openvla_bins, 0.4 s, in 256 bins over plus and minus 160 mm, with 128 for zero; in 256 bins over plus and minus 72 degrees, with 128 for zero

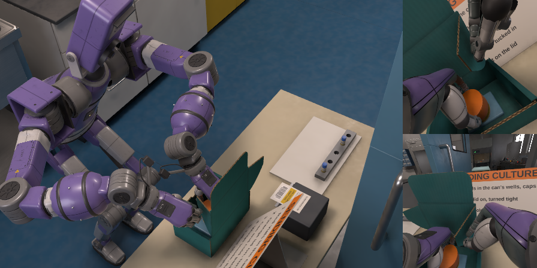R -15 201 1332, 47 19 86, 73 47 -50, 0, tips 15 37 125, 16 56 125, 6 43 74, -10 40 66. L 30 216 1445, 6 68 73, -80 -40 44, 37, tips 15 -11 124, 16 -81 125, 6 -45 63, -10 -43 56. Base. Camera 1275, -6 -68 -73

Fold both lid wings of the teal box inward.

109 161 99 123 125 118 0 128 128 128 128 128 128 128 128 128 128 128 128 128 126 126 128 128 128 63 125 156 134 125 101 134 128 128 128 128 128 128 128 128 128
